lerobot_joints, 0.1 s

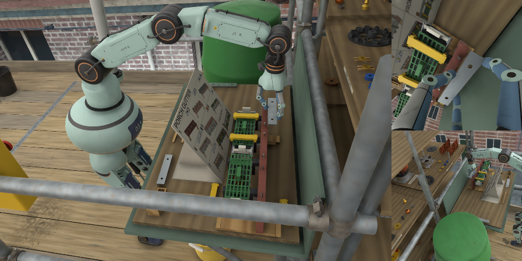R joints 5 54 45 1 79 -5, 657 -56 220, -5 1 -100, 100 -1 -5, 73, tips 0 -10 148, 54 30 147, -53 31 147. Torso joints 310. Base. Camera 622 -947 879, -21 73 -65, 98 18 -11
{"j1.pos": 4.9, "j2.pos": 53.8, "j3.pos": 45.5, "j4.pos": 0.6, "j5.pos": 78.7, "j6.pos": -4.5, "grip.pos": 51, "thumb_x.pos": 0.0, "thumb_y.pos": -10.3, "thumb_z.pos": 148.1, "index_x.pos": 53.6, "index_y.pos": 30.5, "index_z.pos": 147.0, "middle_x.pos": -53.3, "middle_y.pos": 31.2, "middle_z.pos": 146.9, "t1.pos": 310.4, "forward.pos": 0.0, "left.pos": 0.0, "turn_left.pos": 0.0}

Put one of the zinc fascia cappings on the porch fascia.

{"j1.pos": 4.8, "j2.pos": 53.3, "j3.pos": 46.2, "j4.pos": 0.3, "j5.pos": 78.1, "j6.pos": -4.2, "grip.pos": 41, "thumb_x.pos": 0.0, "thumb_y.pos": -0.2, "thumb_z.pos": 143.4, "index_x.pos": 48.9, "index_y.pos": 22.5, "index_z.pos": 147.4, "middle_x.pos": -48.9, "middle_y.pos": 22.7, "middle_z.pos": 147.5, "t1.pos": 310.5, "forward.pos": 0.1, "left.pos": 0.1, "turn_left.pos": 0.0}
